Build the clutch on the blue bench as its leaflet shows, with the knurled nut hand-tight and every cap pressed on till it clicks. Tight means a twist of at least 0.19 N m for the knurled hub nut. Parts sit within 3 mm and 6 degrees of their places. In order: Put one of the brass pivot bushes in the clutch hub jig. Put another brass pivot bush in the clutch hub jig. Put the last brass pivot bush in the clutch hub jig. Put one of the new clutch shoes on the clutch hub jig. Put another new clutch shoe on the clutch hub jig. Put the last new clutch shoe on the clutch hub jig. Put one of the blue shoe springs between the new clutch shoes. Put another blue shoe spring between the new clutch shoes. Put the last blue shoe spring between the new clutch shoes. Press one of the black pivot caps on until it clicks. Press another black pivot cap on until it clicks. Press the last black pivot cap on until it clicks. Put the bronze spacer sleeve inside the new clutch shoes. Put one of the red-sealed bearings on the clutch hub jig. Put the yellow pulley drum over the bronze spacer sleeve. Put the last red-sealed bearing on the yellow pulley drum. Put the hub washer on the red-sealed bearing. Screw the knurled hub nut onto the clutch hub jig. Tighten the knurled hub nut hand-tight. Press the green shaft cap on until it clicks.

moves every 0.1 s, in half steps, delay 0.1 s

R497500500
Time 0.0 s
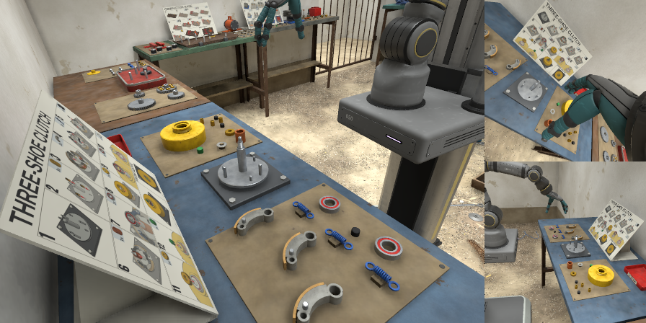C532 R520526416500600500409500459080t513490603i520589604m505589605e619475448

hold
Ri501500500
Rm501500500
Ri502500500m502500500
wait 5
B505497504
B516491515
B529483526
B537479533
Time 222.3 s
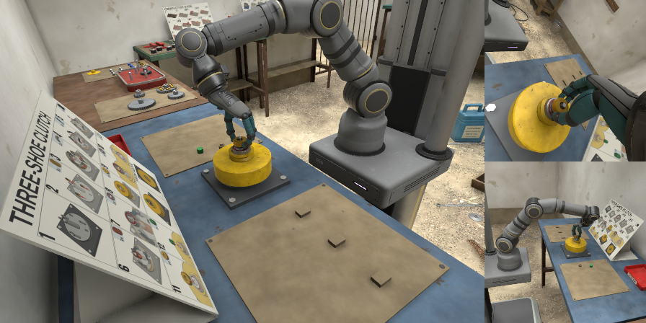C532 R493573388500600500562500422025t512520604i521557605m505558605e547517435

R499498499500626500500
R499498499500628500500
R500498500500628500500t503517496
R499498501499628501500
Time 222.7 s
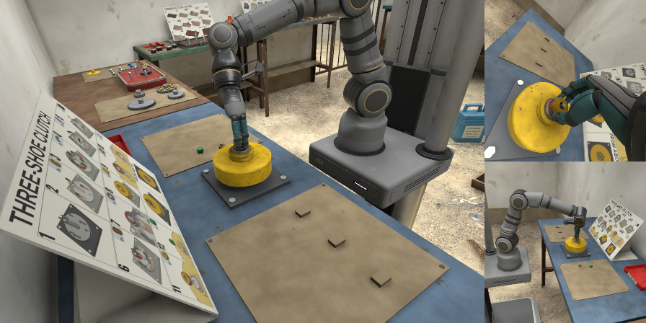C532 R493573388500600501499501400025t512519604i521556605m505557605e561511437

R499500501499626501500
R499500501499620501500
R497498500501612501500
R499500499501604501500
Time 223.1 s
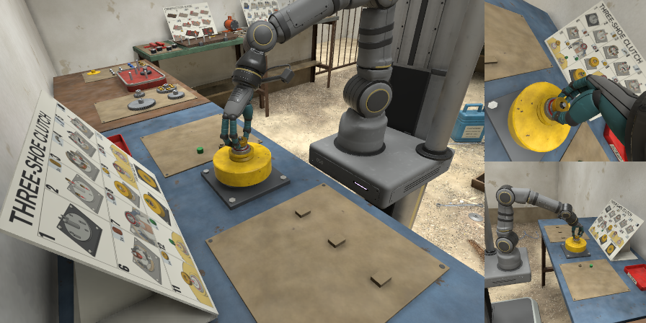C532 R493573388501600500430500429024t512520604i521557606m505558605e578507438

R499500499501600501500
R499500499501600501500
R497500500501604501500
R497500500501614501500
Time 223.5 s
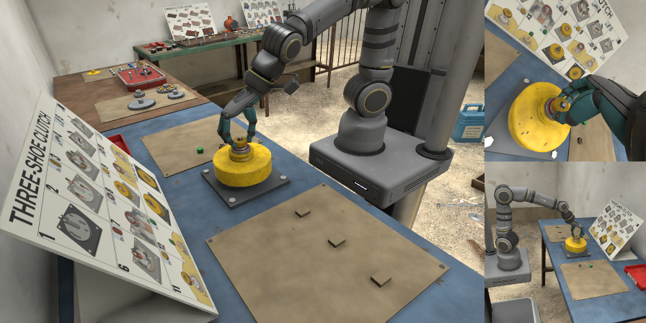C532 R493573388501600500401501484024t512521604i521557606m505558605e582507437

R496500502501622501500t504515496i498490497
R496498502503628503500e385522482
R496498502503630503500
R496498502501630501500
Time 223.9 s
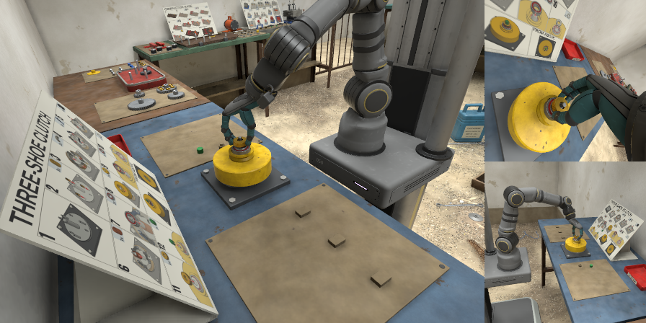C532 R493573388501600499416501555024t513520604i521557605m505558605e570508434

R499500501503626500500
R499500501503612500500
R499500501504590498500
R499500501503554500500
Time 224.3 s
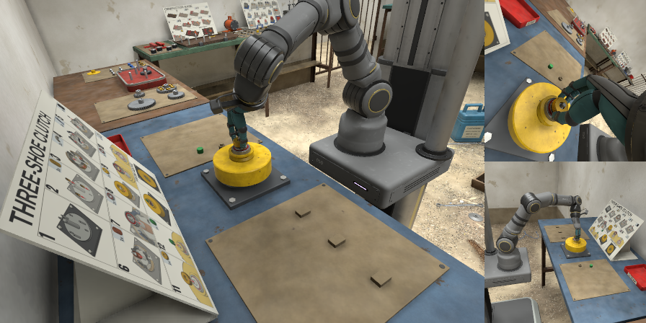C532 R493573388499600499481501598025t513520604i521557605m505558605e548519425

R499500501501524499500
hold
hold
Rt504516496
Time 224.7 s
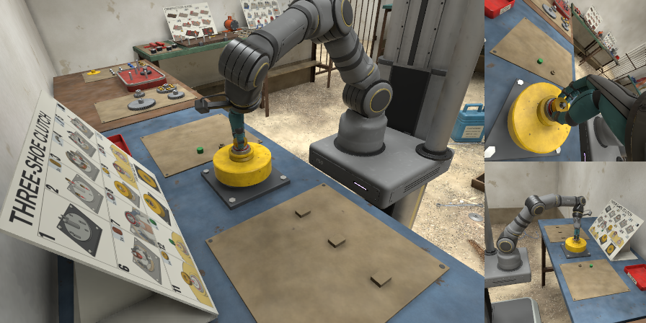C532 R493573388500600500491500600025t513520604i521557605m505558605e547520424

Rt502508498i499496499m500497499
R499498501500494500500t499500500i500501500m500501500
R499498501500478500500t500499500
R499498501500456500500t500498500i500502500m500502500
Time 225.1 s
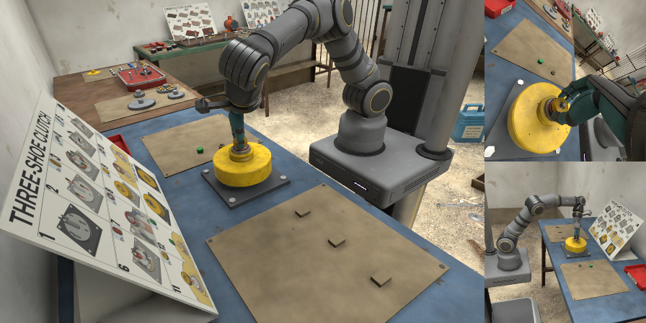C532 R493573388500600500489500599027t513519605i521558606m505559605e547520424

R497500500500422500500t500498500i500502500m500502500e545464537
R497500500500394500500t500497500i500503500m500503500
R500498500500376500500t500497500i500503500m500503500
R503498500500370500500i500503500
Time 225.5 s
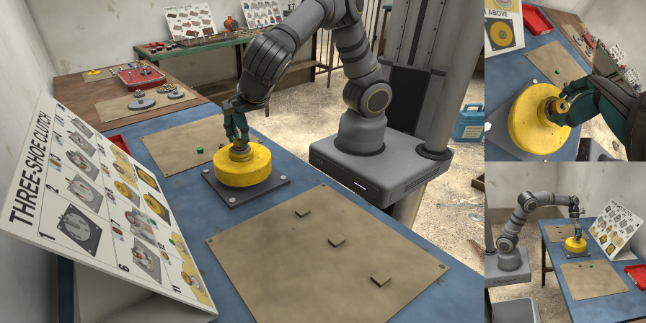C532 R493573388500600500435501576033t513515605i521561606m505562605e558512432

R503498500500368500500t500499500
R500500500500370500500m500501500
R500500500499378501500t500501500i499501500
R497498500499386501500
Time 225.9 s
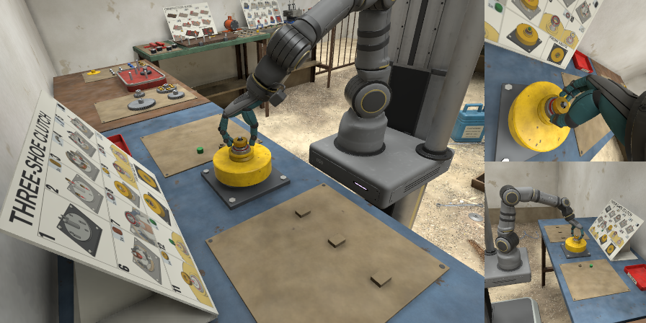C532 R493573388502600501401501515036t513514605i521563606m505563605e575508435

R496496502497394503500
R496494502496396502500
R496494502497398500500
R496496499497390500500
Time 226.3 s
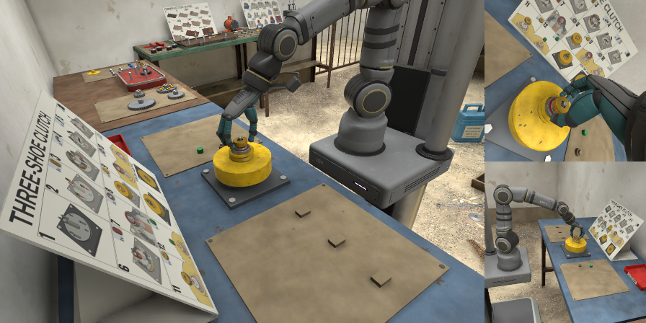C532 R494573388501600501413501451035t513515605i520563606m505563605e583507437

R497498497497382500500
R497498497496374499500
R497496497496370499500
R499498499497368497500
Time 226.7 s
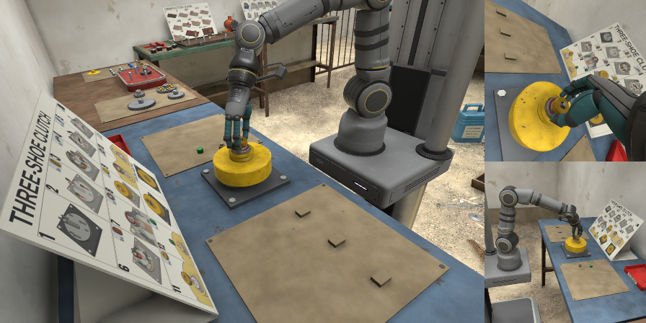C532 R493573388500600502467501406035t513515605i520564606m505563605e573508438

R499498499497368497500
R500500500499366499500
R499500501500368497500
R500500503500382497500
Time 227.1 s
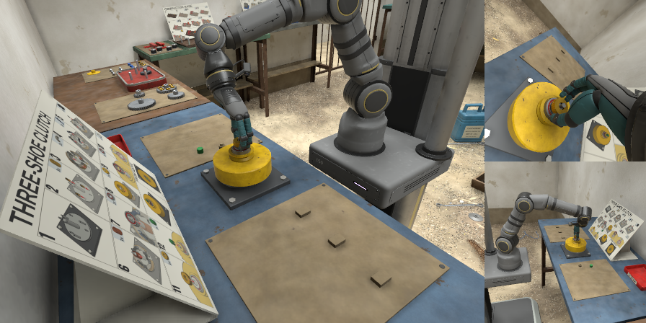C532 R493573388499600500546501411035t513515605i520564606m505563605e554513436

R499500501500402497500
R499500501500436497500
R500500500
hold
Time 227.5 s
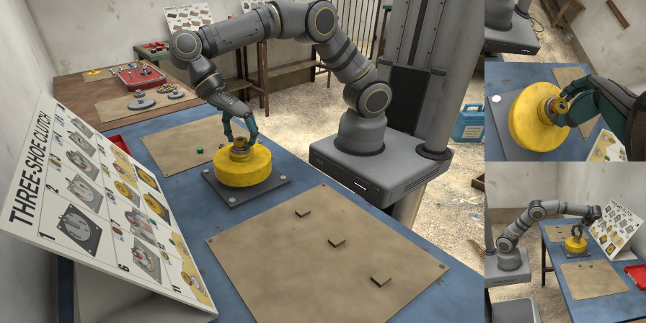C532 R493573388500600500586500449035t513515605i520564606m505563605e540523432

R500500500500498500500
R500500500
hold
Rt500502500i500498500m500498500
Rt500505500i500494500m500495500
Rt500505500
Rt500505500i500494500m500495500
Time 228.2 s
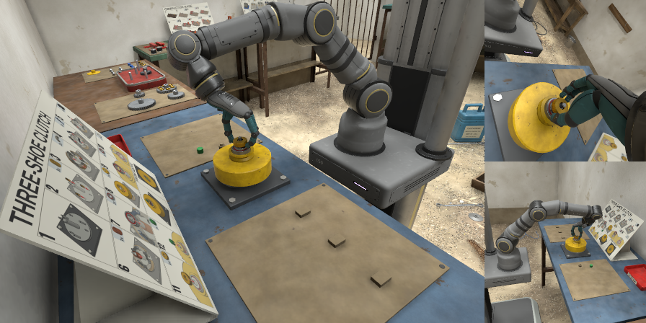C532 R493573388500600500587500450032t513517605i520562606m505562605e539524431

Rt500499500i500494500m500495500
Rt500505499i500497499m500498499
Rt500511497i499495498m500496498
Rt501518495i499493497m500494497
R499500501500502500500
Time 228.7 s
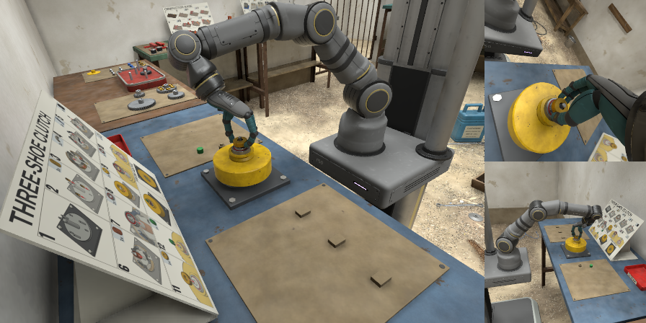C532 R493573388500600500587500450026t513519604i520557605m505558605e539524431

R500498500500522500500t501517496i499491498m500493498
R500498500500550500500t501516496
R501498499500582500500
R500498500500608500500
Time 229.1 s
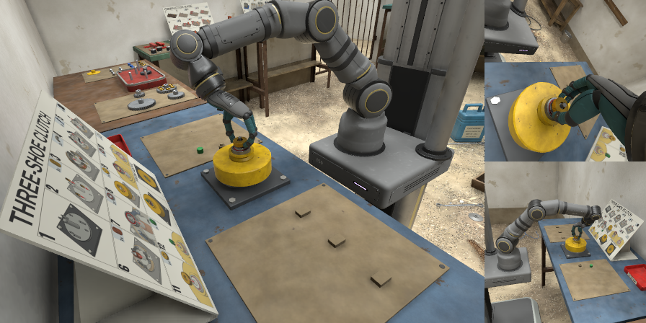C532 R493573388500600500576500435025t512520604i520557605m506558605e544519434

R499498499500624500500
R499498499500630500500
R499498499500632500500
R499500499499632501500
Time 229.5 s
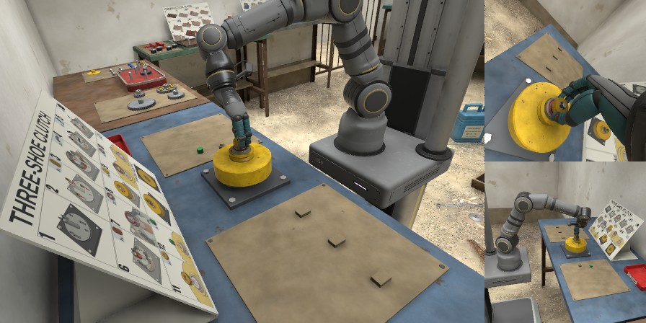C532 R493573388500600501521501402025t512519604i521557605m506558605e557512437

R499500501499630501500
R499500501501626501500t504517496i498493498
R499500501501618501500
R497498500501610501500
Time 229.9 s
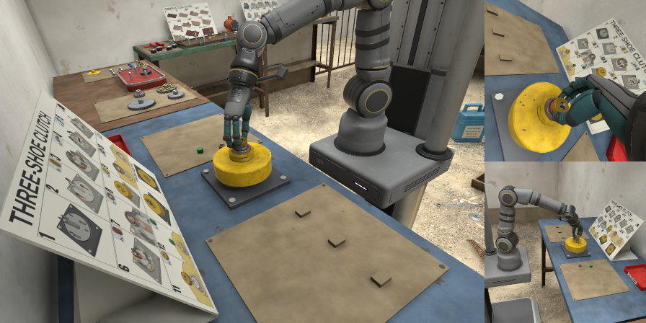C532 R493573388501600501436501423025t512520604i520557605m506558605e579507438

R499500499499604501500
R499500499501602501500
R499500499501602501500
R497500500501610501500t503515496i499490498m499491497
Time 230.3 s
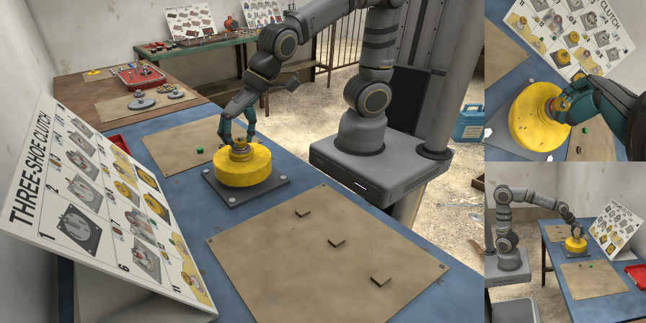C532 R493573388501600500403501477025t513521604i520558605m505559605e582507437

R497500500501620501500
R496500502503628503500e389516486
R496498502503632503500
R496498502501634501500
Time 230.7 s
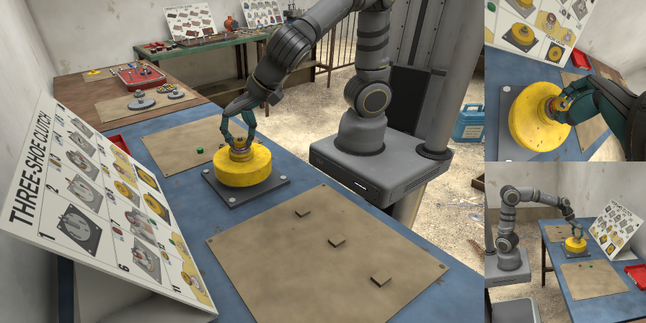C532 R493573388501600499408501539025t513521604i521558606m505558605e572508435

R497500503503634500500
R497500503503622500500
R499500501504604498500
R499500501503572500500
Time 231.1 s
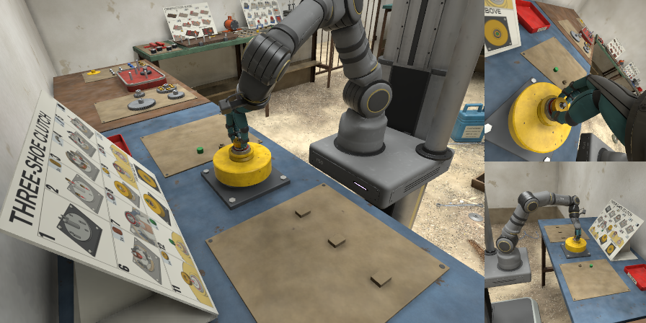C532 R493573388500600499464501593025t513520604i520557606m504558605e551516428

hold
R499500501501514499500
Rt502513497i498492498m501494498
Rt501511497i499493498m501496498
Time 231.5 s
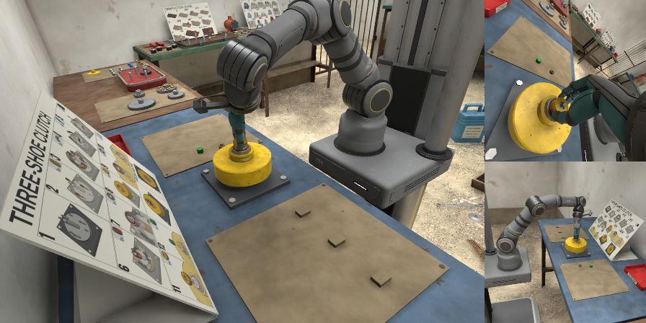C532 R493573388500600500495500600025t513520604i520557606m504558605e545521423

Rt501510498m501496499
R499500501500498500500t501505499i500497499m500498499
R499500501500496500500t500501500i500501500m499500500
R499498501500484500500t500499500m499501500
R499500501500466500500t500499500i500502500m500502500
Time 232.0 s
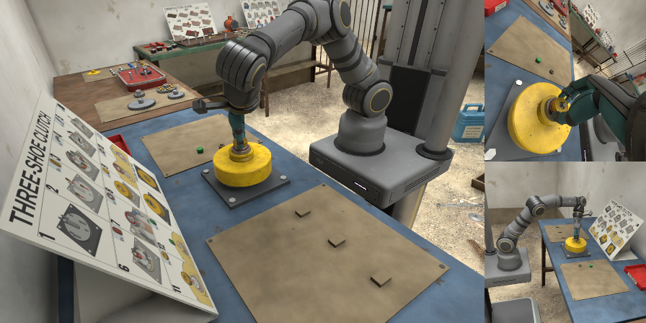C532 R493573388500600500494500600027t513519605i521558605m505558605e546521423

R499500501500436500500t500498500i500502500m500502500e536470532
R500500500500404500500t500497500i500504500m500503500
R500498500500380500500t500496500m500503500
R500498500500368500500t500498500i500504500
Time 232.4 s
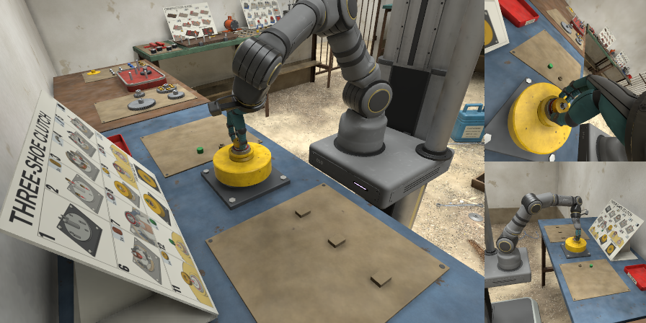C532 R493573388500600500452500588033t513516605i521561606m504561605e556514430

R500498500500366500500i500502500
R500500500500366500500t500501500
R501498499500372500500i499500500m501501500
R500498500499382501500
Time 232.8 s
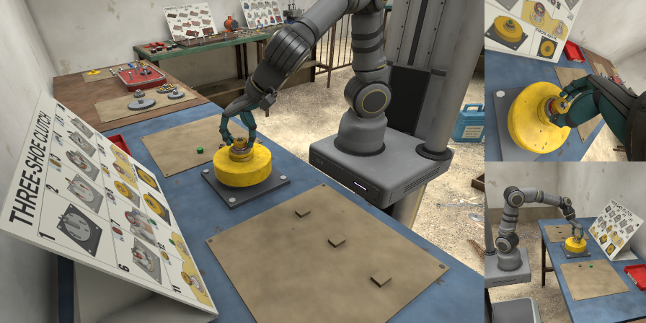C532 R493574388501600501403501524036t513515605i521564606m505563605e577508435

R497496500496392502500
R496494502496398502500
R496494502497400500500
R494496500497398500500
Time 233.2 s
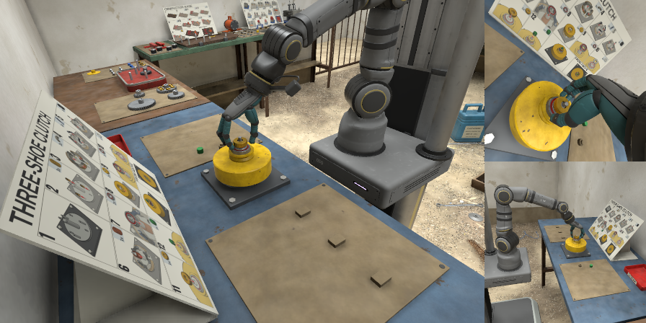C532 R494574388501600501406501465036t513515605i520564606m506564605e583507437

R496498499497390500500
R497498497497382500500
R497496497497372500500
R499498499496368499500
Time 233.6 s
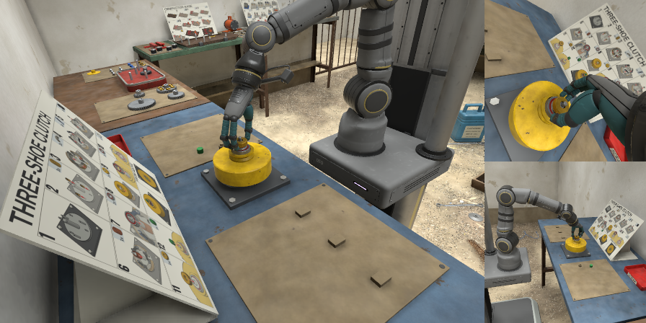C532 R493573388500600502447501415036t513515605i520564606m506564605e576508438

R499498499497364497500
R500500500497364497500
R500500500500364497500
R500500503500370497500
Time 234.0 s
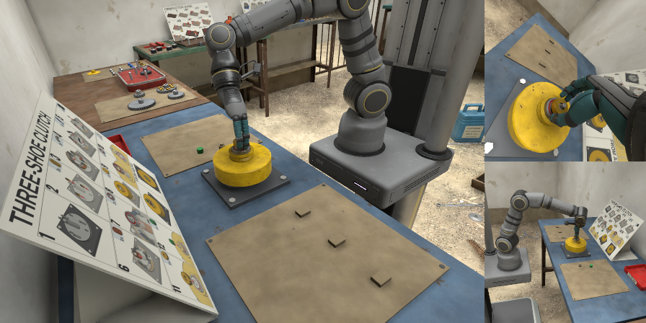C532 R493573388499600501526501403036t513515605i520564606m506564605e557512437

R499500501500386497500
R499500501500410497500
R499500501501446499500
R501500501501476499500
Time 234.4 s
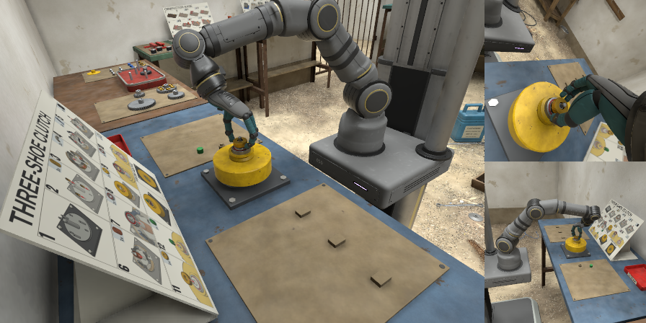C532 R493573388499600500583500444036t513515605i520564606m506564605e541522432

hold
R500500500
hold
R499500501500500500500
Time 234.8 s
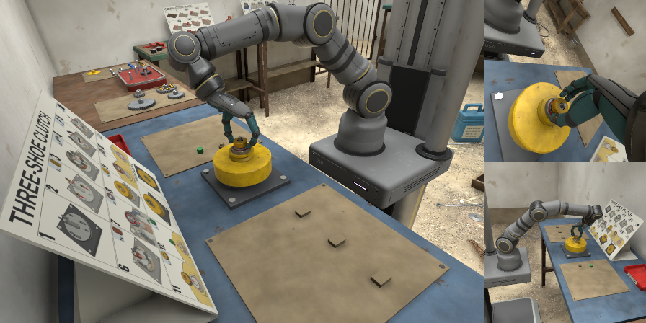C532 R493573388500600500589500454036t513515605i520564606m506564605e539524431

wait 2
R500498500t499504500i500496500m500497500
Rt499505500i500495500m500495500
Rt500505500i500495500
R500500500t500500499i500494500m500495500
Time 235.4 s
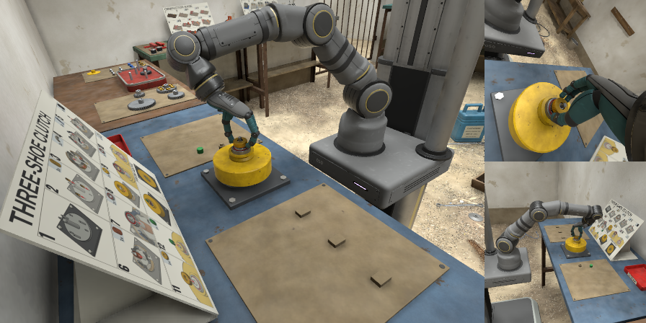C532 R493573388500600500589500454031t513518605i520561606m506561605e539524431

Rt500499500i500494500m500495500
Rt500502500i500499500m500499500
Rt501510499i500498499m500498499
Rt501517496i499495498m500496498
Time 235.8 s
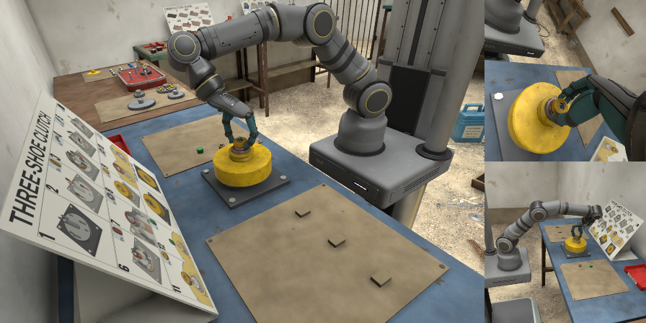C532 R494573388500600500589500454028t513517605i520557606m506558605e539524431

R499500501500506500500t501519495i499493497m499493497
R500500500500530500500t501517496i499492498
R501498499500558500500t502517496i499491498m500492498
R501498499500592500500
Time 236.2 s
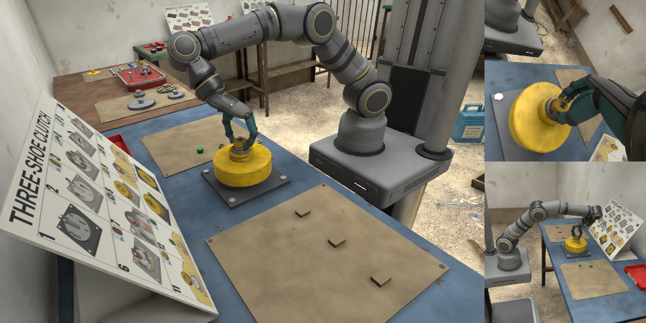C532 R493573388500600500586500449025t512520604i520557605m505558605e540523432

R500498497500614500500
R499500499500628500500i499492498
R499500499499630501500
R499500501499632501500
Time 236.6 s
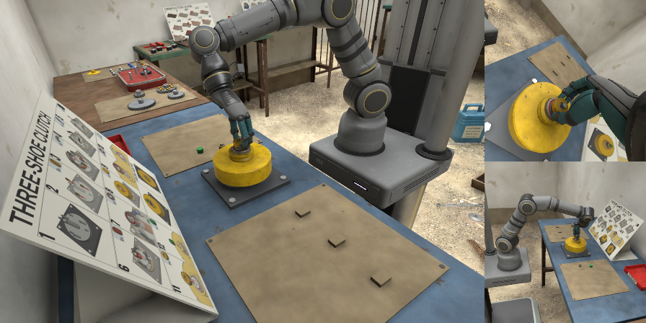C532 R493573388500600501538501408025t513519605i520556605m506557605e553514437

R499500501499632501500
R499500501500632500500
R499500501500628500500
R499500501500618500500
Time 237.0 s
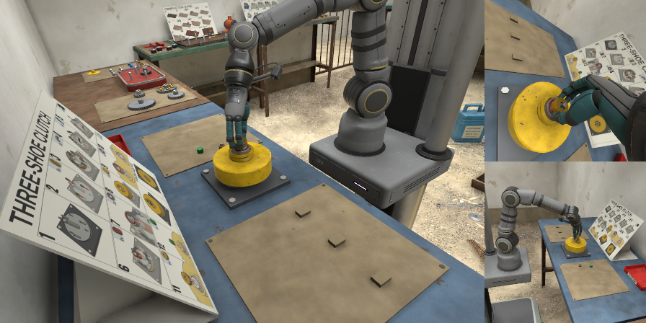C532 R493573388500600501459501409025t512520605i521557605m506558605e573508438

R499500499499608501500
R499500499501602501500
R499500499501602501500
R499500499501602501500
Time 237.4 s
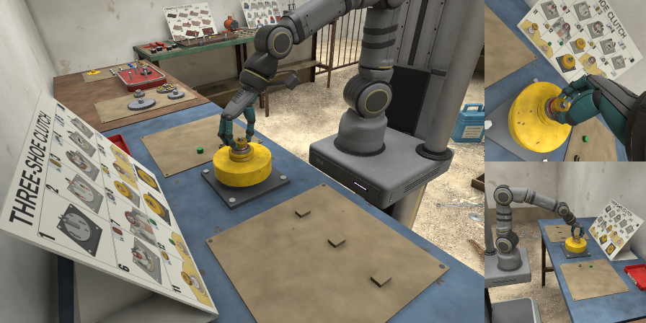C532 R493573388501600500407501464025t512520605i521557605m506558605e582507437

R499500501501612501500
R499500501503622503500
R496500502503630503500t504516496m499491497e382518487
R496500502503632503500
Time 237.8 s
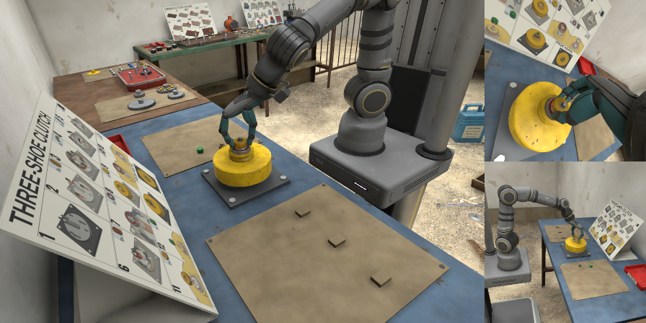C532 R493573388501600499403502523025t512521605i521558605m506559605e576508435

R496498502501634501500
R497500503503630500500
R499500501503616500500
R499500501503596500500
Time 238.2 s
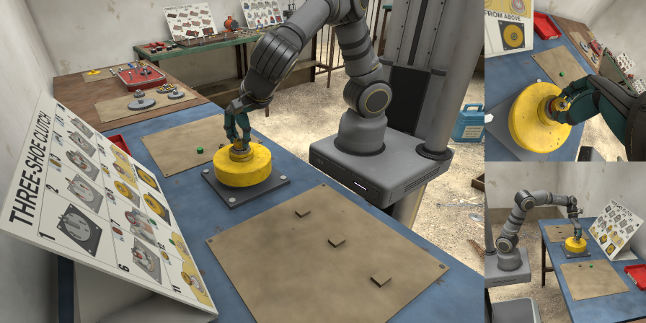C532 R493573388500600499458501591025t513520605i521557605m505558605e551517428

R499500501503562500500
hold
R499500501501510499500
hold
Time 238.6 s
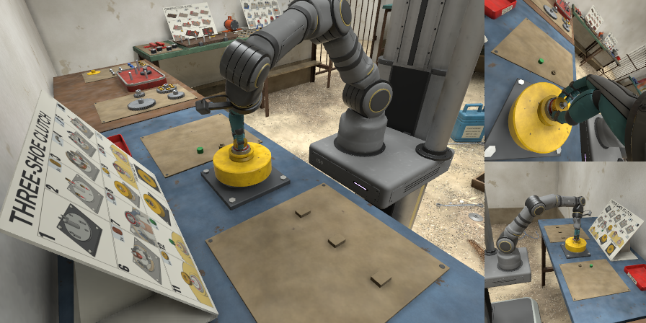C532 R493573388499600500491500600025t513520605i521557605m505558605e546521424

hold
R499500501500498500500t502514496i498493498m500493497
R499500501500492500500t501505499i499497499m500497499
R499500501500476500500t500499500i500501500m500501500
